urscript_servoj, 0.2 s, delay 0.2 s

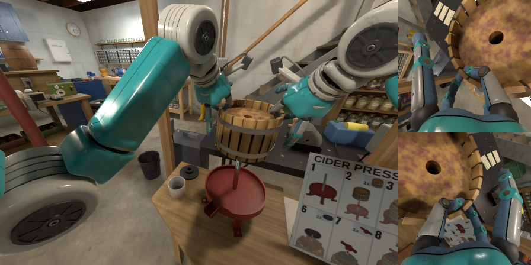R joints 35 11 -28 110 8 -92 120, 534 -91 1109, 69 17 -70, 23 -97 -1, 2, tips 0 -8 123, 76 0 122, 0 7 122, -75 0 122. L joints 34 -1 -20 107 1 -94 106, 540 69 1116, 67 -18 -72, -28 -96 -1, 2, tips 0 7 122, 83 0 119, 0 -8 123, -83 0 119. Torso joints 611. Base. Head 16 28. Camera 165 25 1233, 85 24 -47, 28 -96 0
servoj([0.6184, 0.1941, -0.4871, 1.9236, 0.1411, -1.6078, 2.0997]) # right
rq_move(252) # right
set_thumb([0.000, -0.008, 0.123]) # right
set_index([0.076, 0.000, 0.122]) # right
set_middle([0.000, 0.007, 0.122]) # right
set_ring([-0.075, 0.000, 0.122]) # right
servoj([0.6011, -0.0172, -0.3525, 1.8591, 0.0125, -1.6384, 1.8545]) # left
rq_move(252) # left
set_thumb([0.000, 0.007, 0.122]) # left
set_index([0.083, 0.000, 0.119]) # left
set_middle([0.000, -0.008, 0.123]) # left
set_ring([-0.083, 0.000, 0.119]) # left
set_torso([0.611])
set_base([0.000, 0.000, 0.0000])
set_head([0.2808, 0.4873])

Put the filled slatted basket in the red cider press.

servoj([0.5549, 0.1956, -0.5166, 1.8922, 0.1057, -1.5168, 2.0997]) # right
rq_move(255) # right
set_thumb([0.000, 0.015, 0.106]) # right
set_middle([0.000, -0.023, 0.097]) # right
set_ring([-0.076, 0.000, 0.122]) # right
servoj([0.5366, 0.0036, -0.3894, 1.8338, 0.0110, -1.5470, 1.8634]) # left
rq_move(255) # left
set_thumb([0.000, -0.016, 0.105]) # left
set_index([0.085, 0.000, 0.117]) # left
set_middle([0.000, 0.023, 0.098]) # left
set_ring([-0.085, 0.000, 0.117]) # left
set_base([0.000, 0.000, -0.0001])
